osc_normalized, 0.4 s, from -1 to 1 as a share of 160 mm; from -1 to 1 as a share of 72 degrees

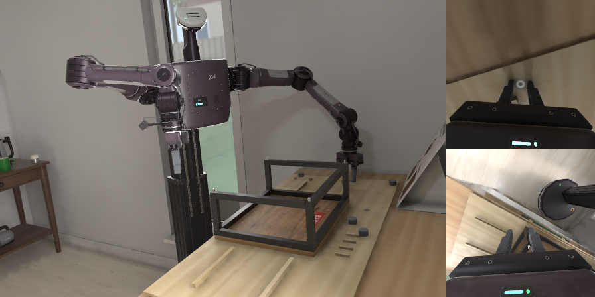R 410 -312 274, 0 0 -100, -85 52 0, 34. L 409 552 21, 0 0 -100, 100 2 0, 28. Base. Camera 1438 -838 564, -81 55 -21, 58 81 -9

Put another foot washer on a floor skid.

[0.000, 0.000, 0.000, 0.000, 0.000, 0.000, 0.39, -0.001, 0.005, 0.000, 0.000, 0.000, 0.000, 0.60, 0.000, 0.000, 0.000]
